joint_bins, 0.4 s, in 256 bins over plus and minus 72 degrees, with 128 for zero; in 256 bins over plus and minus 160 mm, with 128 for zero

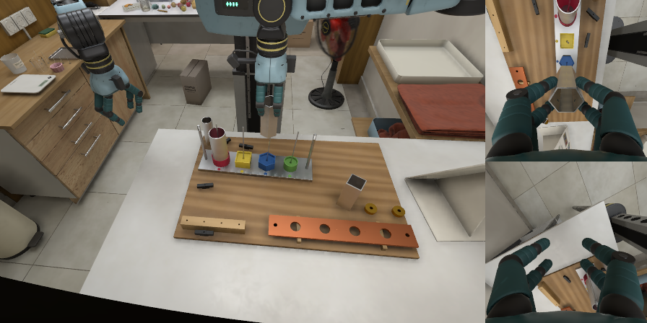R joints 75 90 -87 132 82 -82 -113, 336 -329 194, -1 0 -100, -91 41 1, 45, tips 19 -31 131, 19 31 131, -19 30 131, -19 -30 131. L joints 96 35 -96 127 -87 86 -89, 335 70 247, 0 2 -100, -100 -1 0, 24, tips 19 20 131, 19 -20 131, -19 -20 131, -19 21 131. Torso joints 783. Base. Camera 816 97 608, -63 -14 -76, -16 99 -4

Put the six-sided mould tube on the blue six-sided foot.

128 128 128 128 128 128 128 103 128 128 128 128 128 128 128 128 128 128 128 128 115 125 116 123 108 118 129 21 128 128 128 128 128 128 128 128 128 128 128 128 128 128 128 128
